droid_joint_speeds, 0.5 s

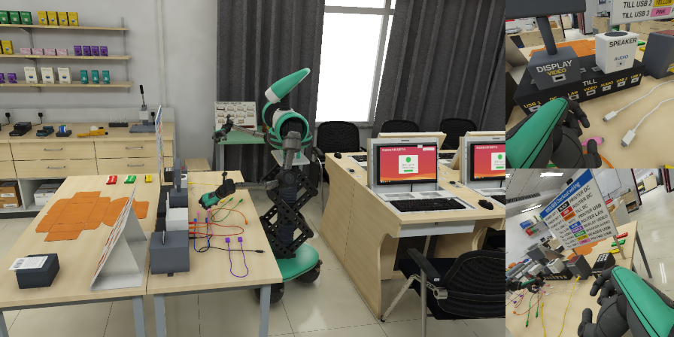R joints -8 39 26 107 107 -76 10, 400 -287 217, -13 90 -41, 99 14 0, 11, tips 17 28 107, 17 65 108, 6 43 74, -10 40 66, -21 39 59. L joints 13 32 10 81 66 -67 -9, 515 357 36, -1 -52 -85, -100 1 0, 11, tips 17 -29 107, 18 -65 108, 7 -44 74, -10 -40 66, -21 -39 60. Torso joints 300. Base. Camera 592 2180 934, -16 -92 -35, -99 16 3

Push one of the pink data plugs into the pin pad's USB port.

[0.00, 0.00, 0.00, 0.00, 0.00, 0.00, 0.00, 0.88, 0.000, 0.000, 0.000, 0.000, 0.000, 0.000, 0.000, 0.000, 0.000, 0.000, 0.000, 0.000, 0.000, 0.000, 0.000, 0.08, -0.02, -0.08, -0.13, 0.08, -0.06, -0.22, 0.89, 0.000, 0.000, 0.000, 0.000, 0.000, 0.000, 0.000, 0.000, 0.000, 0.000, 0.000, 0.000, 0.000, 0.000, 0.000, 0.000, 0.000, 0.000, 0.000]
